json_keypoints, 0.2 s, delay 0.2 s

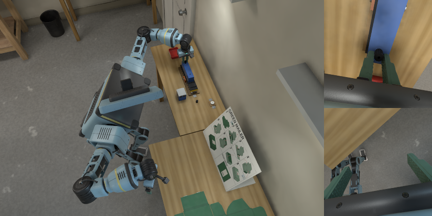R 349 -421 270, 0 0 -100, 0 -100 0, 110. L 378 547 122, 1 0 -100, -89 -46 -1, 17. Base. Camera 535 -773 1645, -14 50 -86, 98 20 -4
{"right": {"points": [349.6, -421.2, 389.7, 349.4, -356.1, 269.7, 349.5, -486.1, 269.6]}, "left": {"points": [377.0, 546.7, 242.1, 361.6, 538.7, 122.0, 394.3, 555.5, 122.3]}, "base": [0.0, 0.0, 0.000]}

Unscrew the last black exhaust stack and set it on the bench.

{"right": {"points": [349.4, -421.3, 389.7, 349.2, -356.2, 269.8, 349.3, -486.2, 269.6]}, "left": {"points": [381.2, 539.5, 242.3, 365.6, 531.6, 122.2, 398.2, 548.3, 122.5]}, "base": [-0.1, 0.1, 0.000]}
